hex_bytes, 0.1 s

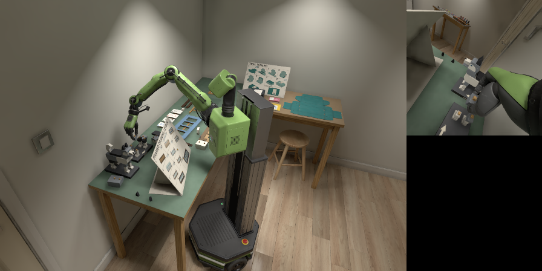R -417 897 1275, 6 100 -6, -34 -3 -94, 10, tips 15 29 124, 15 63 126, 7 44 63, -10 42 56. Base. Camera 1072, 1 57 82, 100 -2 0

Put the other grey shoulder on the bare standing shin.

7FB7FF868800800800FFF800800800800800800800800800800800800800800800
